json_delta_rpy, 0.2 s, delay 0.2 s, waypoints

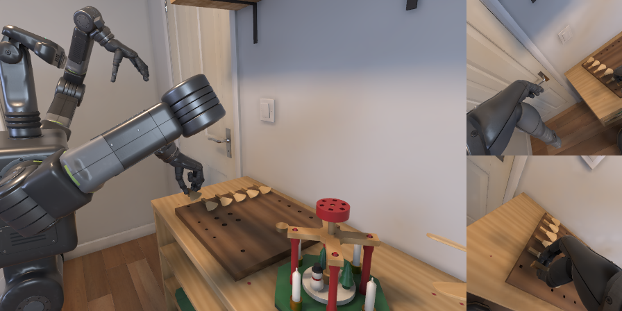R 410 6 94, 0 0 -100, 100 -2 0, 8, tips 15 33 124, 24 55 126, 6 55 125, -10 41 58, -21 40 53. L 330 306 452, 0 0 -100, -100 0 0, 96, tips 15 12 123, 21 -106 124, 4 -106 125, -13 -107 122, -28 -104 102. Base. Camera 113 -785 437, 49 83 -27, 86 -52 -4

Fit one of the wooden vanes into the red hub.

{"right": {"position": {"x": 4.8, "y": -43.5, "z": 28.9}, "rotation": {"roll": -0.1, "pitch": 0.0, "yaw": -4.8}, "grip": 0.00, "thumb": {"thumb_x": 1.2, "thumb_y": 11.2, "thumb_z": -3.3}, "index": {"index_x": -1.6, "index_y": -7.5, "index_z": -2.8}, "middle": {"middle_x": -0.5, "middle_y": -5.6, "middle_z": -2.6}, "ring": {"ring_x": -0.5, "ring_y": 0.9, "ring_z": -1.7}, "little": {"little_x": 0.2, "little_y": 0.5, "little_z": -1.0}}, "left": {"position": {"x": 0.2, "y": -1.0, "z": -0.1}, "rotation": {"roll": 0.3, "pitch": 0.0, "yaw": 0.0}}, "base": {"forward": -0.2, "left": -0.4, "turn_left": 0.0}}
